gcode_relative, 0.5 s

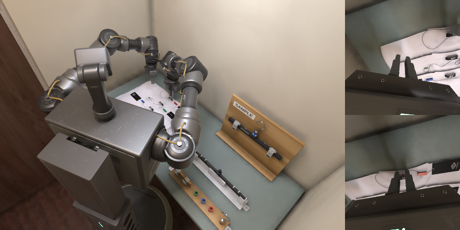R 610 -21 31, 1 0 -100, -44 -90 0, 14. L 647 132 64, 0 0 -100, -81 -58 0, 14. Base. Camera -301 -364 1005, 60 22 -77, 38 -92 3

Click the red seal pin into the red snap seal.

T1 G91 G1 X-0.3 Y0.2 Z-7.8 A0.0 B0.0 C0.2 S12.2
